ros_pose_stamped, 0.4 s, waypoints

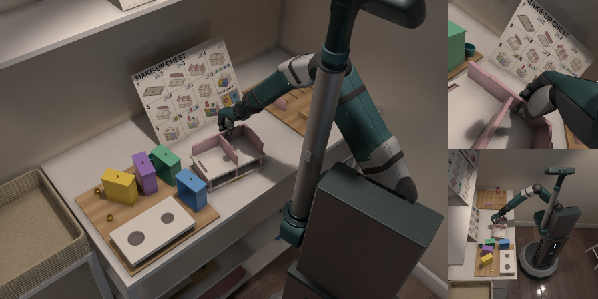R 158 596 899, -10 0 -99, 33 94 -3, 4, tips 15 36 124, 21 55 125, 5 55 125. Base. Camera -706 -86 1980, 54 43 -73, 62 -78 0
pose: {position: {x: 0.1579, y: 0.5958, z: 0.8991}, orientation: {x: -0.166, y: -0.985, z: 0.008, w: 0.051}}
gripper: {position: 0.0039}
thumb: {thumb_x: 0.0153, thumb_y: 0.0362, thumb_z: 0.1244}
index: {index_x: 0.0210, index_y: 0.0551, index_z: 0.1254}
middle: {middle_x: 0.0046, middle_y: 0.0551, middle_z: 0.1253}
base: {forward: 0.0000, left: 0.0000, turn_left: 0.000}

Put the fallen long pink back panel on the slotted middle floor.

pose: {position: {x: 0.1575, y: 0.5958, z: 0.8985}, orientation: {x: -0.166, y: -0.985, z: 0.009, w: 0.053}}
gripper: {position: 0.0273}
thumb: {thumb_x: 0.0152, thumb_y: 0.0243, thumb_z: 0.1245}
index: {index_x: 0.0211, index_y: 0.0688, index_z: 0.1253}
middle: {middle_x: 0.0046, middle_y: 0.0678, middle_z: 0.1253}
